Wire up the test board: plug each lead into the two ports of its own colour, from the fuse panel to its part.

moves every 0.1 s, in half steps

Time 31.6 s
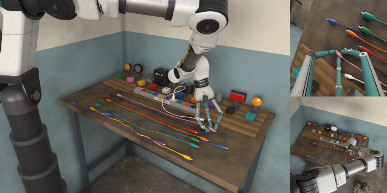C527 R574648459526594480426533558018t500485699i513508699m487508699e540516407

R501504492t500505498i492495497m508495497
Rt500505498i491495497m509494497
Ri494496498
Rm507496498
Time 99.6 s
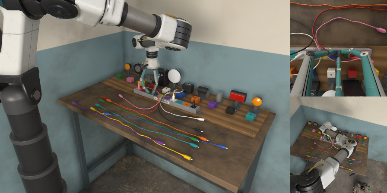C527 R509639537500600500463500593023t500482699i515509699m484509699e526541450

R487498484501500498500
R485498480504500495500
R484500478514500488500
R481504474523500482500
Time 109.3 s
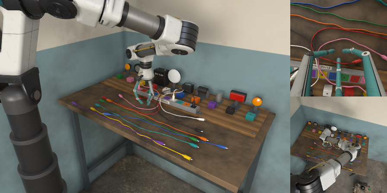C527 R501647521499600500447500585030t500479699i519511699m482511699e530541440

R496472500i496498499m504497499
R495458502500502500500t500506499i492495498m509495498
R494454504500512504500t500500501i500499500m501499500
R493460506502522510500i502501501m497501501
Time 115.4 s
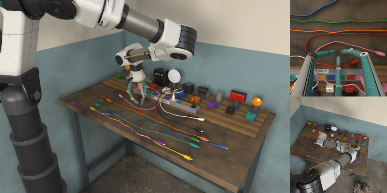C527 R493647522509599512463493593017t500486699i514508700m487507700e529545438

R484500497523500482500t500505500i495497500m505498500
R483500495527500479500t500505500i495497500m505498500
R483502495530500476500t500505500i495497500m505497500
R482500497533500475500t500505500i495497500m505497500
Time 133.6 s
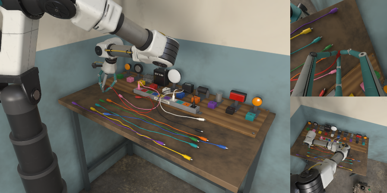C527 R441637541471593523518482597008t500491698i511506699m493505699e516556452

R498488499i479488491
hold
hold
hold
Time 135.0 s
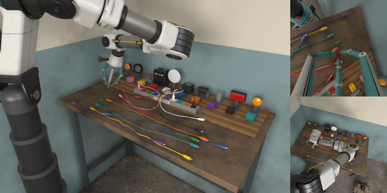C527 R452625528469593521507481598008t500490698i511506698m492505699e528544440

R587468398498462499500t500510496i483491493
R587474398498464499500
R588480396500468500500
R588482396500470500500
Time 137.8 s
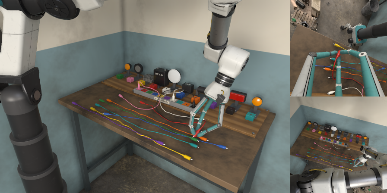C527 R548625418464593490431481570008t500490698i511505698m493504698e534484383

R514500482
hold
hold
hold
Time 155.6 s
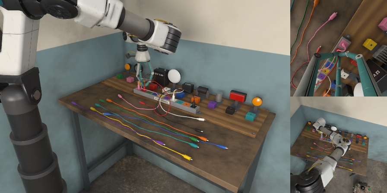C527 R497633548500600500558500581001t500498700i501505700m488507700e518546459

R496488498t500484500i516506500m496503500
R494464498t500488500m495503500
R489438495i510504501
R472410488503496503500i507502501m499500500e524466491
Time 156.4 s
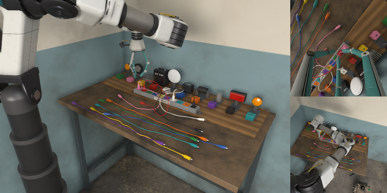C527 R489616545498600503553498585028t500480699i519511700m483510699e524540455

R377488432516464513500i499499500
R377514432516464513500
R381538433516464513500
R395562440517464516500
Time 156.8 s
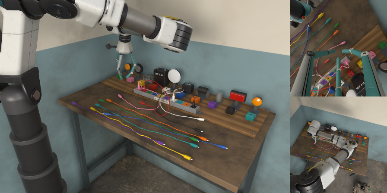C527 R468615534489599512534492594026t500480699i517510700m483510699e526543448

R413580449517466516500
R440592463514472513500
R460592476511478509500
R479582489e495524482
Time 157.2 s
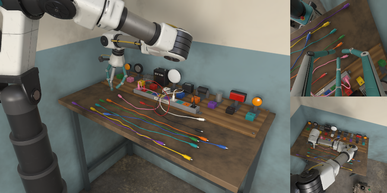C527 R456628528479596517519487597026t500480699i517510700m483510699e525549442

R490566493503492503500
R495544496
hold
hold
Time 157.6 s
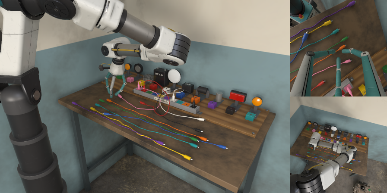C527 R455637527477596517516486598026t500480699i517510700m483510699e524551441

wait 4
R498498499
hold
hold
R488510508504500502500t500504500i496498500m504498500
R478522516505502504500t500510497i487493496m512493496
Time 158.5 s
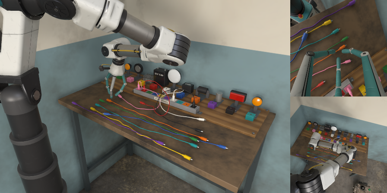C527 R455638527477596518516486598025t500481699i516509700m484509699e524552441

R472532520505502504500t500501500i498499500m501499500
R470534520505502504500t500505499i493496498m507496498
R476534516t500497502i504503502m496503502
R483528510t500499501
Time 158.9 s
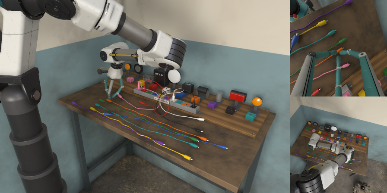C527 R451643531475595520517484597009t500487698i509505698m491505698e521556443

R489522506
R495516502
R496516500i501500500
R496514498
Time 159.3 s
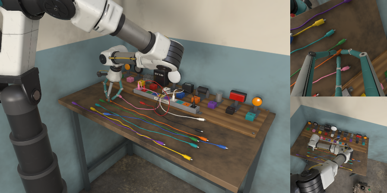C527 R450647532475595521517483597017t500485699i513508699m487508699e519558444

R494512499
R493512501
R490510502
R489510504i502501502
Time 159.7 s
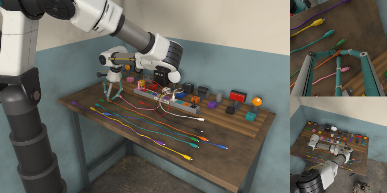C527 R449647533474594522517483597016t500485699i511506697m487508699e519559444

Ri504502503
R494510499498500499500i505503504
hold
hold
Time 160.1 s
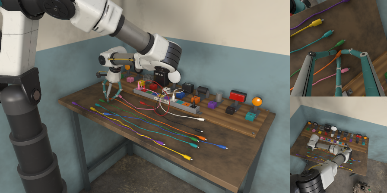C527 R448648533474594521517483597019t500485699i514509700m487508699e518559445

Ri501499501
Rm500499500
R497504497501500503500t500504500i500499500m504497500
R500506496504500506500
R501506494506500507500t500504500i499499500m504498500
Rt500502499i494496498m504498498
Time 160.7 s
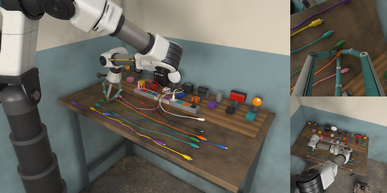C527 R448648533472593523518482597014t500488699i514509700m489506700e519559443

Rt500505498i490494497m508495497
Rt500505498i488492496m508494496
R500490496t500506498i488492496m509494496
R501474494498500499500t500507497i487492495m511493495
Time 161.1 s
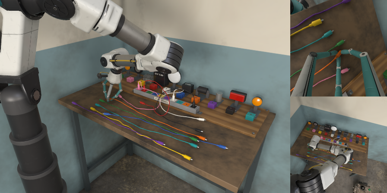C527 R448648533471593524518481596012t500489699i513508699m490505699e519559442

R503452493t500508497i486492495m512493495
R505434493i488493496m512494496
R504438495t500507498i490493496m510496497
hold
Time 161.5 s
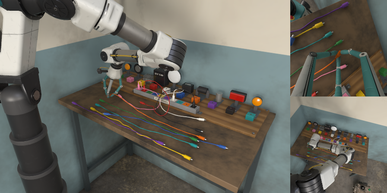C527 R449640532471593524518481597010t500490698i511507699m491505698e522556442

hold
R497492497i492495497m509494496
hold
hold
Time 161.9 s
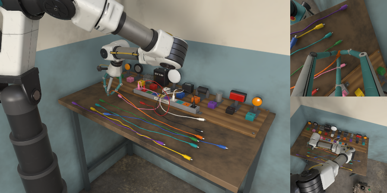C527 R449638532471593523518481597009t500490698i511506698m491505698e522555442

R509474495498502499500
R524450491495504496500t500511495i485492494m514490493
R551430483489508491500t500515494i481489492m518488491
R575426472484512487500m519488491
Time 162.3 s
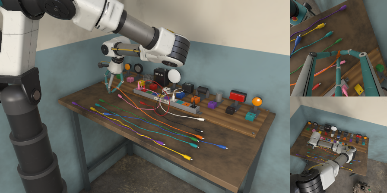C527 R452633531473594522519483597008t500491697i510507698m491504698e524551441

R598432464481514483500e540432482
R611440461481514483500e542428474
R620450460481514483500i482488492
R624458460481514483500
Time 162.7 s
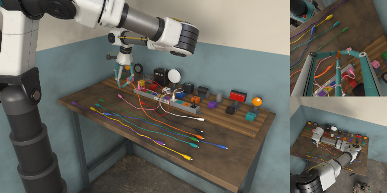C527 R470624525483597514525491596007t500491697i510506698m491504698e531541438

R627462459481514483500
R627468457482514486500
R629472460482514486500
R629476460482514486500
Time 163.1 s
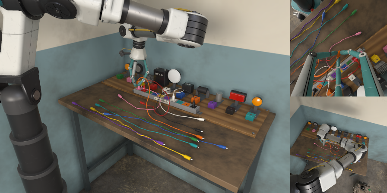C527 R488619519491599507531497595007t500491697i510506698m492504698e535533432

R630480462483512484500
R630482462483514484500
R631486463481514483500
R631488463481514483500
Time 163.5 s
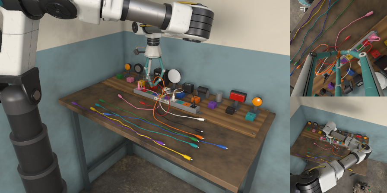C527 R512616512500600497539503592007t500491697i510506698m492504698e537528427

R632492467479516482500
R631494469478518480500
R627500474475520476500
R620506480474520476500t500515495i481486491m520488491e490514539
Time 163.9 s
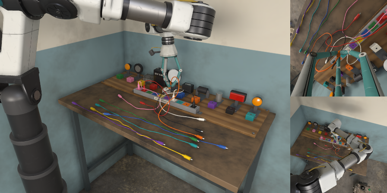C527 R531616507507599487547509588007t500491697i510506698m492504698e537527427

R604512486470522474500t500517493i478484488m524486488
R587516494472522475500t500520492i475483487m526484487
R564524499476516479500t500521491i473483486m527484486
R543530501487510486500
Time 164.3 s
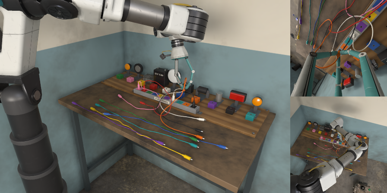C527 R550618504517593469559516579006t500491697i510506698m492503698e534531436

R523522501t500514495i482487492m519489492
Rm518490492
R501504498
Rm518489491
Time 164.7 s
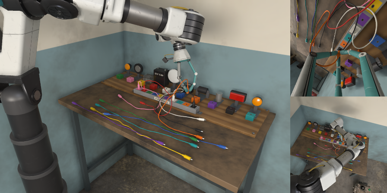C527 R553621504520592466561516577007t500491697i510506698m492504698e533533439

R498498499501500498500
hold
Ri480488491m520490491
hold
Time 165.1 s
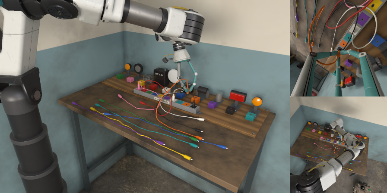C527 R553622505520592466561515577007t500491698i510506698m492503698e533533439

hold
hold
hold
hold
R493504491502500501500
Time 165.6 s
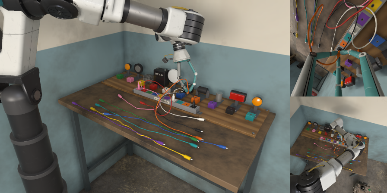C527 R553622505520592466561515578007t500491697i510506698m492504698e533533439

R489512484506500501500
R486522481508500501500
R488528482510500502500
R490532487510500502500
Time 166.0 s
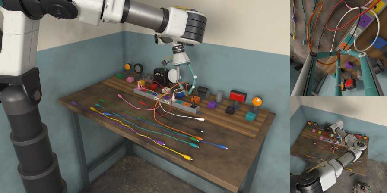C527 R552625503520593470561512578007t500491697i510506698m492504698e534533436

R492534492510498502500
R495536496510498502500
R496532498510498502500
R500528504510500502500
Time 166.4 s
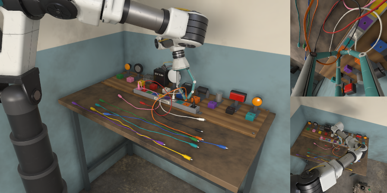C527 R551631502519595475560509579007t500491697i510506698m492504698e535533433

R503520512508500501500
R506516511506500501500
R507512505
R505510498
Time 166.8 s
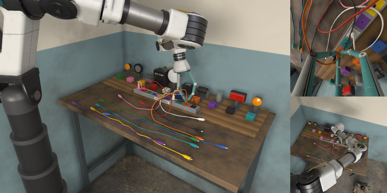C527 R552634504518596478561507579007t500491697i510506698m492504698e534534433

R504508495
R501508498
R499506502
R496506500
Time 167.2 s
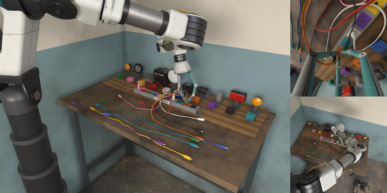C527 R553636504518596478560507579007t500491697i510506698m492504698e534535433

R495504496t500516494i479487490m521489490
R498506495t500518493i476485488m524487488
R501506494t500521491i473484486m527486486
R501506498t500522491i472483485m529485485
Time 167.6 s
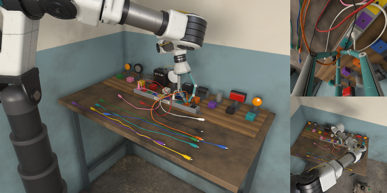C527 R553636504519596478560506579006t500491697i509506698m492503698e534535433

R497506501
R494508499
R493508495
R496508494
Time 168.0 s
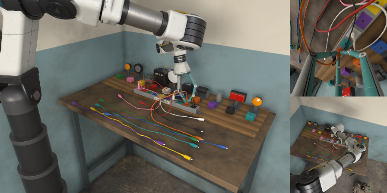C527 R553637504519596478560506579006t500491697i509507698m492503698e534536433

R500508496
hold
R497508497
hold
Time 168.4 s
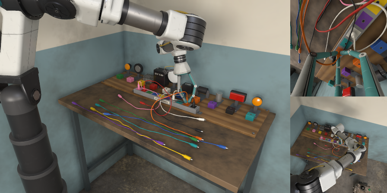C527 R553637504519596478560506579006t500491697i508507697m491503698e534536433

hold
R494502498t500521492i473483487m529486486
R494496498t500515495i480487491m521490491
R496496500t500503500i494494498m507498498
